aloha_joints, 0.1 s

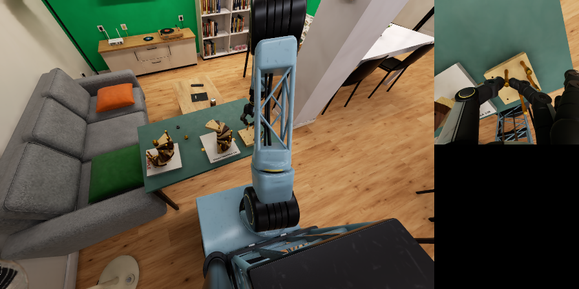R joints 7 37 -17 112 18 33 78, 628 -212 870, 0 0 -100, -41 -91 0, 6, tips 0 -16 175, 30 117 163, 0 13 177, -30 118 163. Torso joints 499. Base. Camera 10 185 1639, 54 -14 -83, -25 -97 0
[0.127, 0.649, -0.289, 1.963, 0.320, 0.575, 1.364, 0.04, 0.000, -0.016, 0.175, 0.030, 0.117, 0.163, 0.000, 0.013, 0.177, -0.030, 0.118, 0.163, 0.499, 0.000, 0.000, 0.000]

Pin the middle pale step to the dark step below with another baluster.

[0.102, 0.602, -0.312, 1.966, 0.303, 0.619, 1.384, 0.00, 0.000, 0.002, 0.167, 0.030, 0.109, 0.169, 0.000, -0.013, 0.163, -0.030, 0.110, 0.169, 0.500, 0.000, 0.000, 0.000]
